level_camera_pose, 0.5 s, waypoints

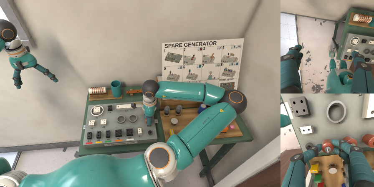R 35 729 462, -1 100 0, -1 0 100, 22, tips 0 -20 144, 12 18 145, -12 19 146. L -451 511 521, 0 100 0, 98 0 18, 126, tips 0 75 145, 12 -74 147, -12 -74 147. Base. Camera 1621, -1 75 66, 100 1 0
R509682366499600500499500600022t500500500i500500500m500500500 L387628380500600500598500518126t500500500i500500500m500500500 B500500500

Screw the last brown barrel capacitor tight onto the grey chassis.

R508682366499600500591501541007t500518493i500487495m500485495
